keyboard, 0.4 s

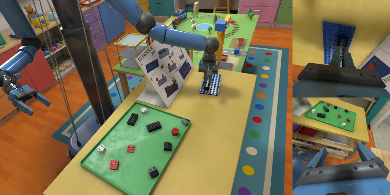R -549 550 651, 76 53 -38, -21 -35 -91, 94. L 259 662 886, 5 99 14, -93 -1 37, 13. Base. Camera 709, -8 64 76, 99 12 0

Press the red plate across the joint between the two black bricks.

L> a17 r48 s56 e7 l1 z34
